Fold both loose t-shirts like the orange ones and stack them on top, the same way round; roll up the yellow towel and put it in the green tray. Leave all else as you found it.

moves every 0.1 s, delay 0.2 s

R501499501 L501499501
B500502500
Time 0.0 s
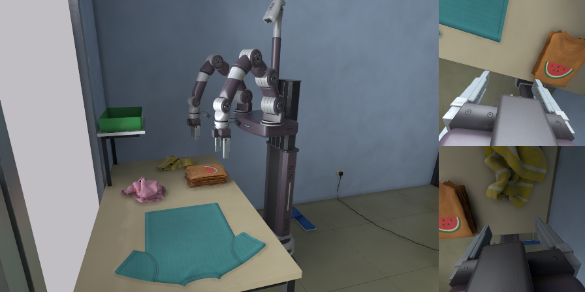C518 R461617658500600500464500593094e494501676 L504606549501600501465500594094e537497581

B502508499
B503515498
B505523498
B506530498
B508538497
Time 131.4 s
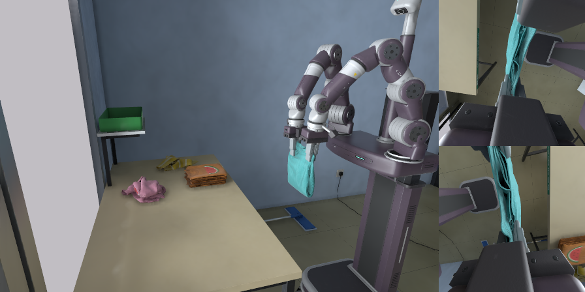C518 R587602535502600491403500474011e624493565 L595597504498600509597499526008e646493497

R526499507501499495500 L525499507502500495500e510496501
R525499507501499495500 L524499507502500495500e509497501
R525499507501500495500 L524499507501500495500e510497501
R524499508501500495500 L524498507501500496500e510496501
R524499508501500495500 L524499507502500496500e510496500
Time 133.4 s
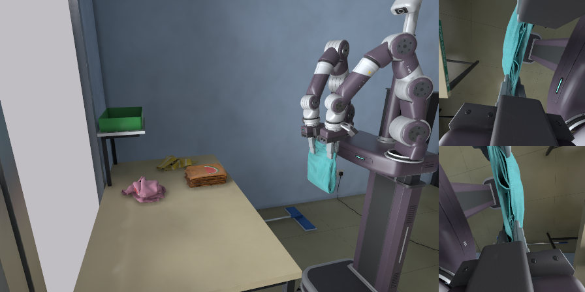C518 R611601541518598494405516474011e633489569 L618596511512598514595485526008e657488498

hold
hold
hold
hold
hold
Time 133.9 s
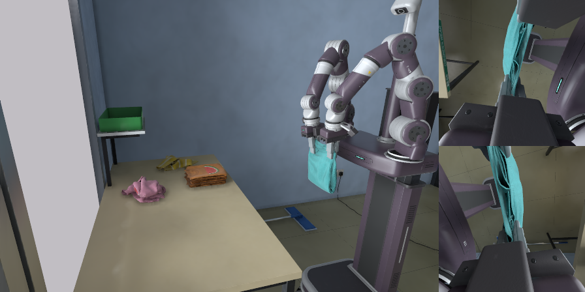C518 R611601541518598494405516474011e633489569 L618596511512598514595485526008e657488498

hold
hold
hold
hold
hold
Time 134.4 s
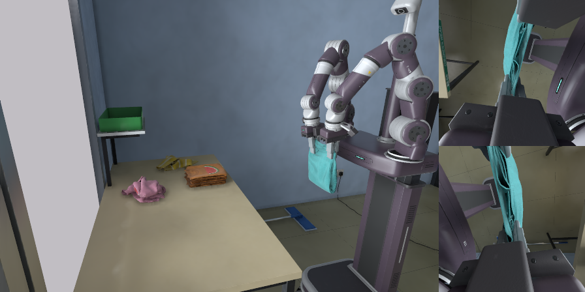C518 R611601541518598494405516474011e633489569 L618596511512598514595485526008e657488498

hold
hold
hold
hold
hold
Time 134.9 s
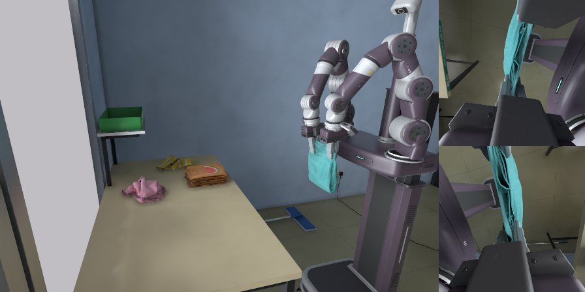C518 R611601541518598494405516474011e633489569 L618596511512598514595485526008e657488498

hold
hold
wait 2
B502497500
B506492500
B512487500
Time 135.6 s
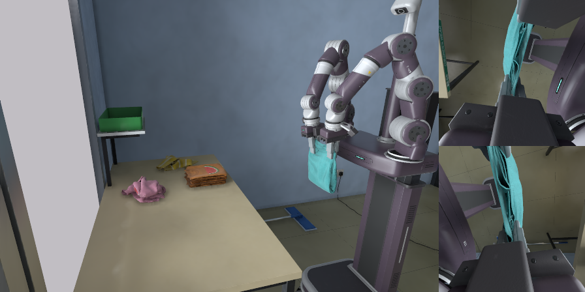C518 R611601541518598494405516474011e633489569 L618596511512598514595485526008e657488498

B517481501
B522475501
L498500502500500499500 B526470501
B530465501
L500499501 B534461501
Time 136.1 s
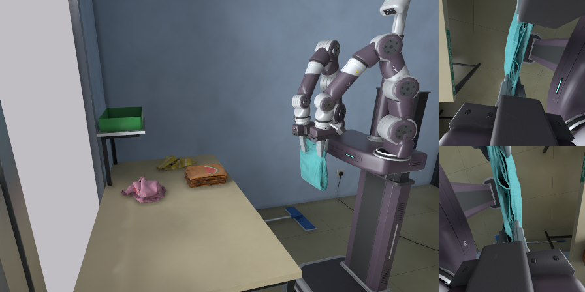C518 R600601548518598494405516474011e624489575 L608596518512598514595485526008e648488504

B537457501
B540454501
B543451502
B545448502
B546446501
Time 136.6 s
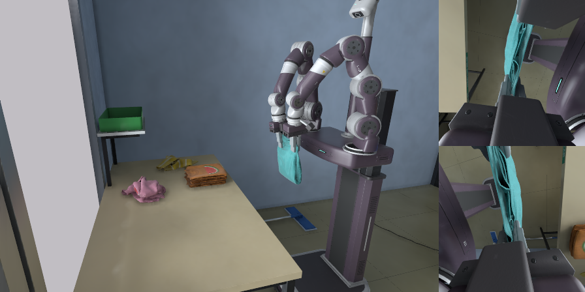C518 R572601566518598495405516473011e594489594 L580596536512598514595484527008e618488523

B547446501
B547446502
B546446502
B545447502
B545448501
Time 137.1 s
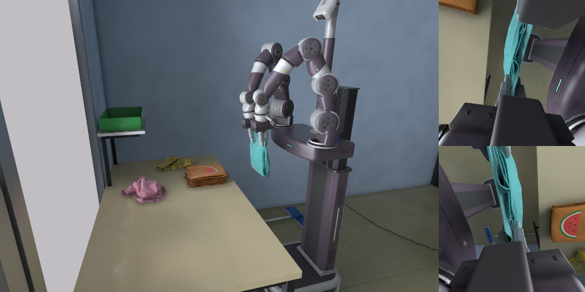C518 R543601585518598494405516473011e568489611 L551596555512598514595484527008e593488540

R501500501 B542451501
B540454501
B537457502
B533461501
B529466501
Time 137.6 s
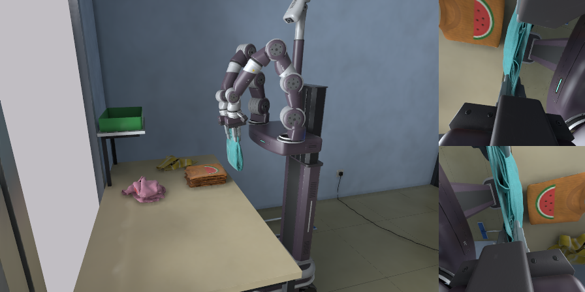C518 R513601605518598494405516472011e538489631 L521596574512598514595484528008e563488560

B525471501
B521476501
B516482500
B511487500
B506493500
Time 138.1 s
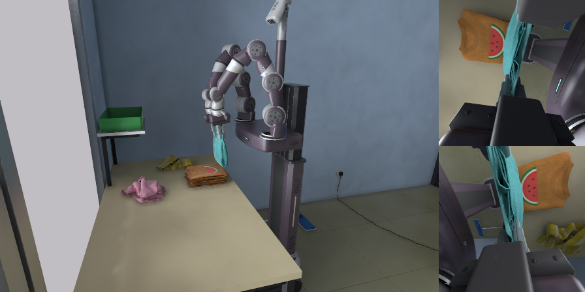C518 R494602617518598494405516472011e516489644 L502596587512598514595484528008e542488574

hold
hold
hold
hold
hold
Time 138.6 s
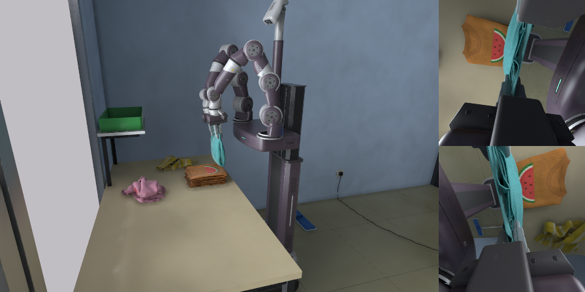C518 R493601618518598495405516472011e514489646 L501596587512598514595484528008e540488575

hold
hold
hold
R502500500 L502500500
R507502500501500498500 L505502500501500498500
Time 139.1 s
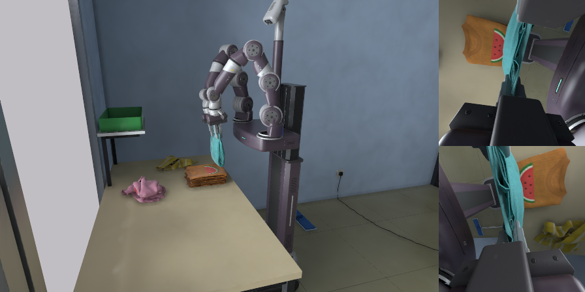C518 R492601618518598495405516472011e514489646 L501596587512598514595484528008e540488575

R512504500501500495500 L509503499501500496500
R513505500502500494500 L510505498502500495500
R511506500502500494500 L509506499502499494500
R509507500501499495500 L507507499502499494500
R507508500501499495500 L505507500501500495500
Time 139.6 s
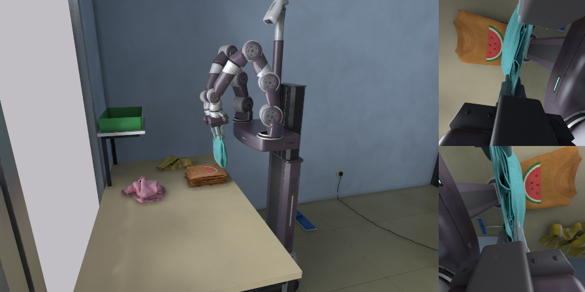C518 R497603617524597497406522473011e513490644 L504598587518597517594478528008e538489575

R504508500501500496500 L503508500501500497500
R502509501501500497500 L501509500501500498500
R500510501 L500510500501500498500
R499510500501500499500 L499510499
R499510500501500498500 L498510499500500499500
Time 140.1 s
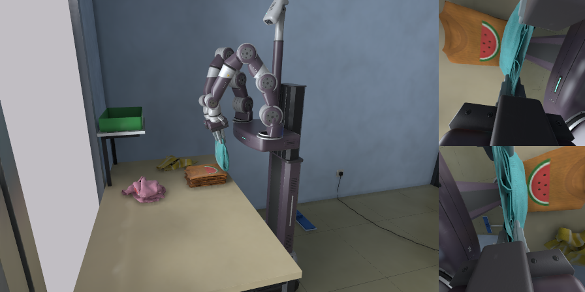C518 R499608617531595498408529472011e508493640 L505603587524595519592471527008e532492574

R499510500 L498510499500500498500
R497508499500500498500 L497509499501500498500
R494507499501500497500 L494508498501500498500
R491507498501500497500 L490507497501500497500
R488507496501500497500 L486506496501500497500
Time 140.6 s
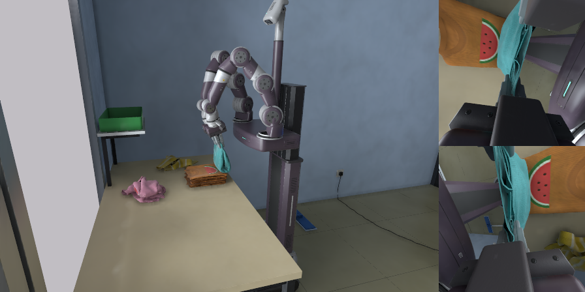C518 R497614617534594499409532473011e502497636 L503609586528594520591468527008e525496574

R485506495501500498500 L484506495501500498500
R484506495501500498500 L484507495500500498500
R485507496501500497500 L485508495500500498500
R486508496501500497500 L485508495501500498500
R487508496 L485508495501500498500
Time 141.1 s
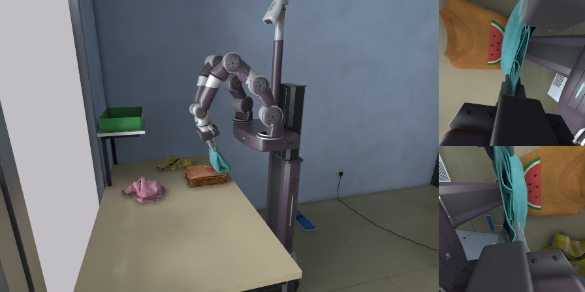C518 R488618614539592501412538473011e493504632 L494613583533592521589462526008e514503572

R488509496 L487509496
R488510496 L488510496
R489511496500500499500 L489511496
R488512497 L488512496
R488512497 L488512497500499499500
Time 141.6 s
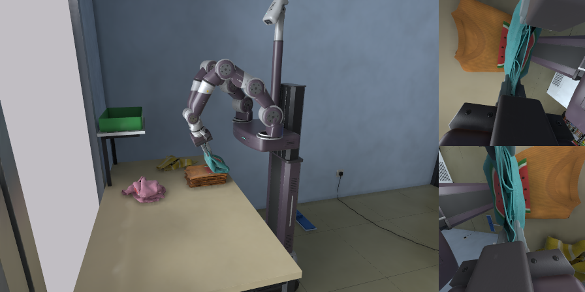C518 R482623612541591501412540474011e488510631 L487618581535591521588460526008e507509571

R488513497 L488512497
R490512497 L490512497500500500500
R495507498501500499500 L495507498
L499502499
R501499500500500500500
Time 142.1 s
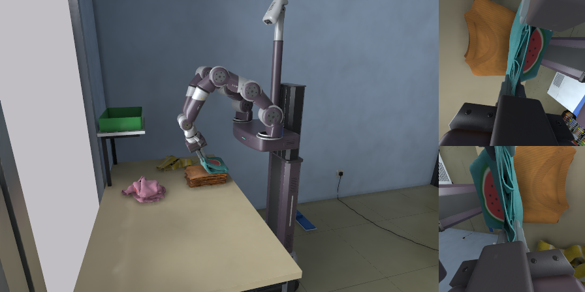C518 R475630610542591501413541474011e482517628 L481625579536591522587459526008e501516569

hold
hold
R496505498500500500500 L496504498
R492510495 L493509495
R491511494500500501500 L492512494500500501500
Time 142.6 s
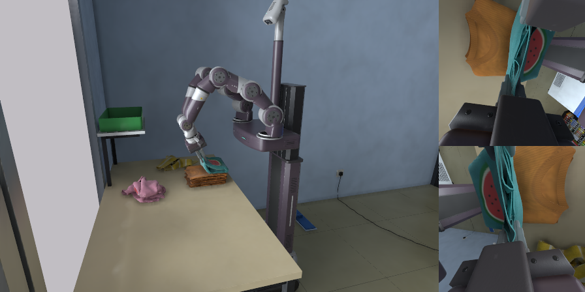C518 R475630610542591502413541474011e481518628 L480626579535591522588460526008e500517569

R492510494 L492511494
R493510496 L494510496
R494510497499500501500 L494510497499500501500
R494510498 L494510497
R494511498500500501500 L494510498500500501500
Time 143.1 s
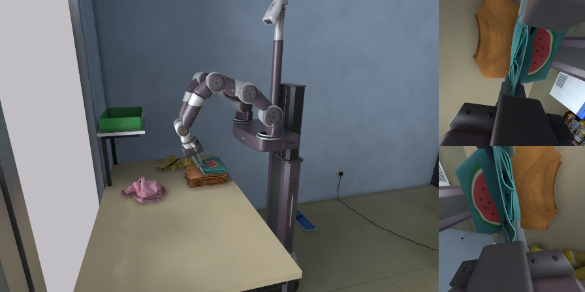C518 R470636607541591502412540474011e478525626 L476632576535591522588460526008e497523567

R495509498500500501500 L495509499500500502500
R496507499 L497506499
R498503500499500501500 L499502499
L500500500
hold
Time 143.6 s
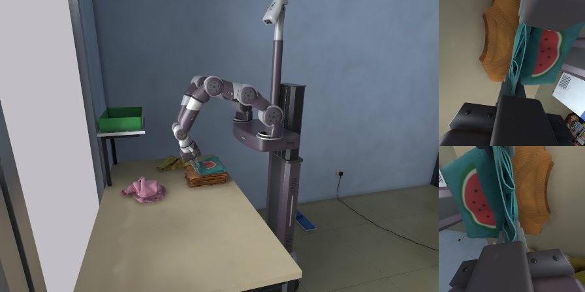C518 R467641606540592501412539474011e476530625 L473637575533592521589462526008e494528567

hold
R500500500500500501510 L500499500500500501510
R499500500500500502517 L499499500499500501520
R499500500 L499499500499500501500
R499500500 L499499500
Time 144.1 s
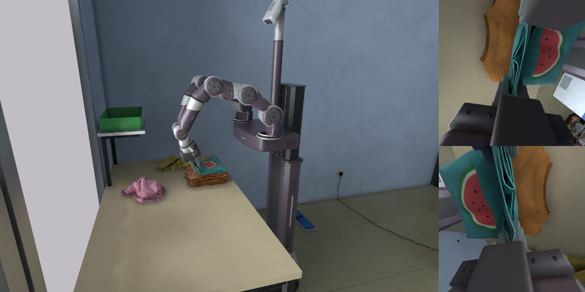C518 R466641606539592500411537473011e476530625 L472637575532592521589463526028e494528567

R497500499499500502500 L498499499500500502500
R495500498499500504511 L496499498499500503500
R493499498499500504500 L494498498499500503500
R492498497499500503500 L492498498499500503500
R489498497499500503500 L490499497499500504500
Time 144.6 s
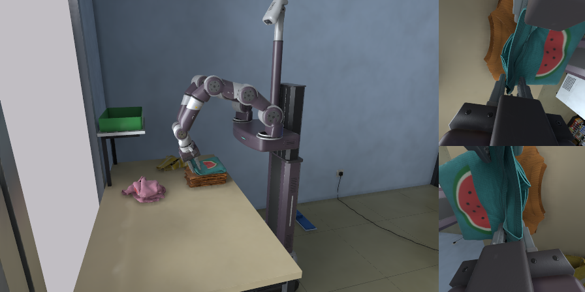C518 R464642605535594500410533473029e476529625 L470637574529594519590466527028e494527567

R488499496499500504500 L489499497499500504500
R487499496499500504500 L489498497499500503500
R487498496499500503500 L489497496499500503500
R488498496499500503500 L489497496499500503500
R488499497499500503500 L489498497499500503500
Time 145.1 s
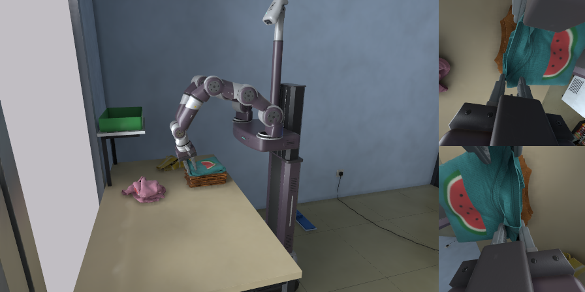C518 R457641603529596498408527472029e475530625 L464636572523596518592473527028e494527566

R488499497499500504500 L489498497499500504500
R489499496499500504500 L489498497499500504500
R488498496498500503500 L489498497499500503500
R488498496498500503500 L488498496499500503500
R487498496499500504500 L488498496499500503500
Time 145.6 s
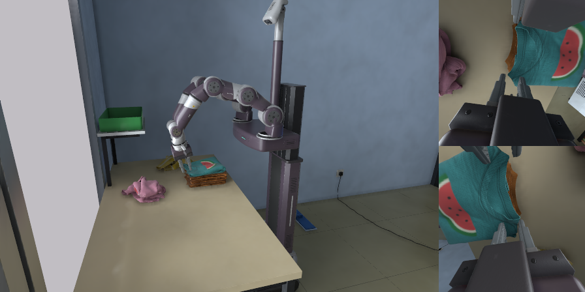C518 R451641601524597496407522472029e475531625 L458635571518597517594478528028e494528566

R488498496499500504500 L489498497499500504500
R489497497499500503500 L490497497499499504500
R489497497499500503500 L491496497499499503500
R491497497499500503500 L492496498498500503500
R492496497499500504500 L493496498498500504500
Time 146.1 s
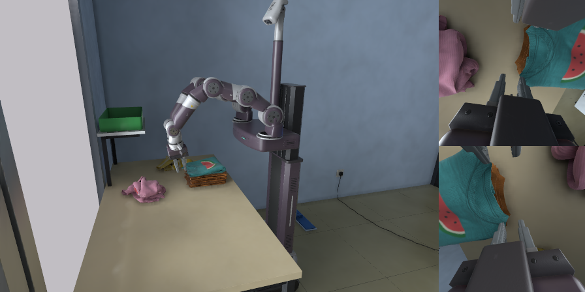C518 R444640599518598494405516472029e474532626 L451635569512598515595484529028e493529565

R493491498499500504500 L494491498499500504500
R495485498498500505500 L496485499499500505500
R495477498498500506500 L496477499498500506500
R496471499498500505500 L497470499498500505500
R496466499499500505500 L498465499498500505500
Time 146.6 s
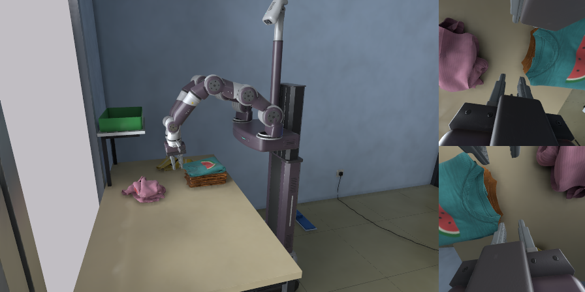C518 R439635598510599492405508471029e475529626 L448630568504599513595492529028e495526566

R497465499499500505500 L498465500499500505500
R499478500 L499478500
R500492500 L500492500
L500499500
hold
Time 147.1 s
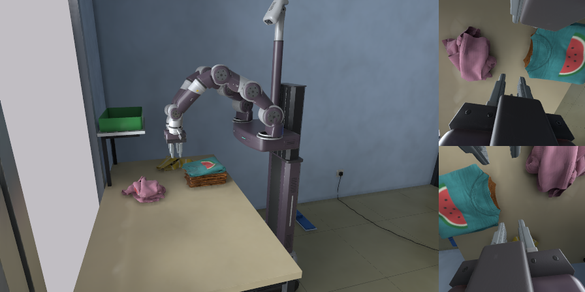C518 R437621597503599490404500471029e481518629 L446615567496599510596500529028e502515567

hold
B502505500
B506515499
B510526499
L500501495500500500500 B514536499
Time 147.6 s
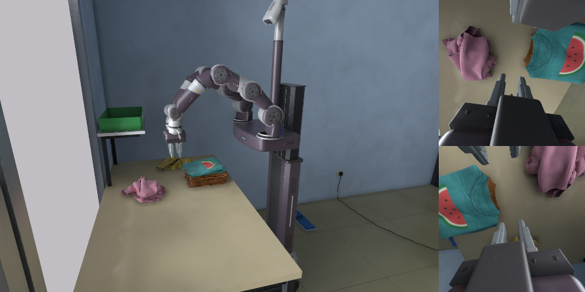C518 R437621596503599490404500471029e480518626 L446615566497599510596500529028e501515564

B518545498
B521552498
B523557498
B524560497
B524561497
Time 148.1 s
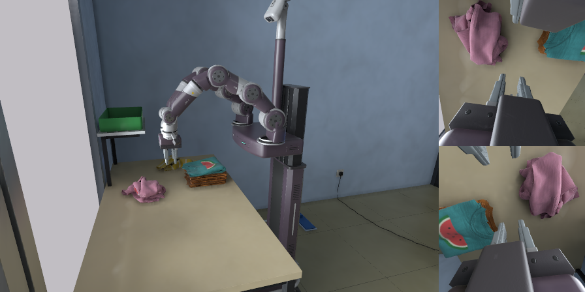C518 R435621572503599490404500472029e478518607 L443615542497599510596500529028e499515544

B524561498
B523558498
B521554498
B519547498
B516539499
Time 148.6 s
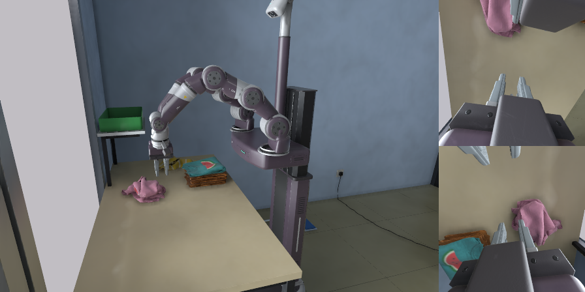C518 R431621538503599490404500473029e475518573 L439615508497599510596500528028e495515510

B511529499
B507519499
B503509499
hold
L501499502
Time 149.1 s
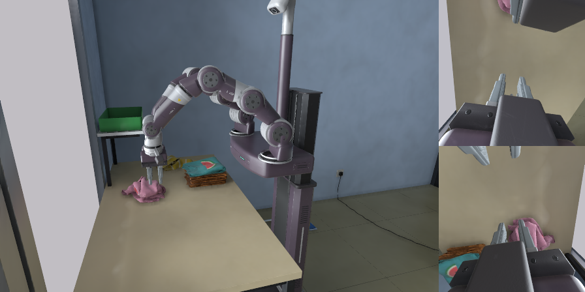C518 R429621521503599490404500473029e473517553 L437615491497599510596500527028e493515491

hold
hold
R496502509504501501503 L510498489499500500503
R491503519507503502504 L520497480498500500504
R490504523508503502500 L524496477497500499500
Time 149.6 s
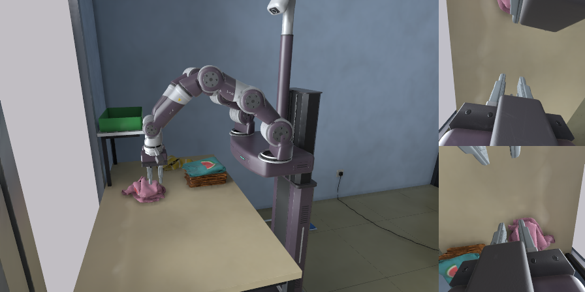C518 R429621522503600491404500473029e473518553 L438615491497599510596500527030e493515490

R490505524508503502500 L524496476497500499500
R490506524508503502500 L524497475497500499500
R490506522508503503500 L525498476497501499500
R489506522509503503503 L525497476497501499500
R490506522509503502500 L525497475497500498504
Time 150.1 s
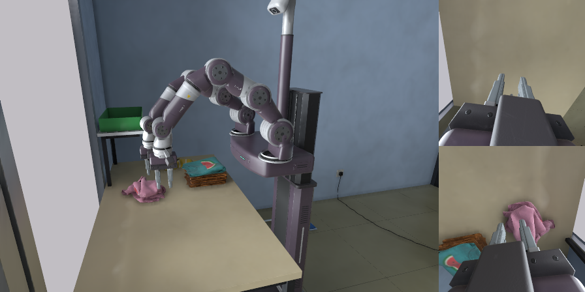C518 R423625535499600507402501479033e470521555 L451614477498600505596501527032e501508484

R490507521508503502500 L526498476497500498500
R490507521508503503500 L526499476497500499500
R490508521507502505500 L526499476
R489508520505501506500 L526499476
R489509519504501506500 L527499476
